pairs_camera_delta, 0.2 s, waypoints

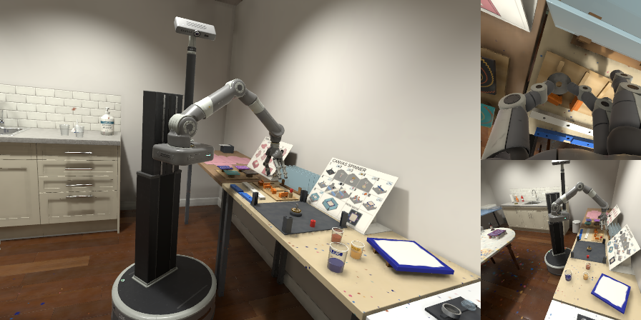R 208 85 1804, -10 97 20, 67 21 -71, 24, tips 0 -25 176, 30 98 175, 0 22 178, -30 97 175. Base. Camera 516, 10 -97 -20

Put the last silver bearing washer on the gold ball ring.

position x=+9 y=-3 z=-53 rotation rx=-0.2 ry=-0.1 rz=+0.3 grip=-15 thumb thumb_x=+0 thumb_y=+7 thumb_z=-2 index index_x=+0 index_y=+0 index_z=+0 middle middle_x=+0 middle_y=-12 middle_z=-4 ring ring_x=+0 ring_y=-3 ring_z=+1 | base forward=+0 left=+0 turn_left=+0.0
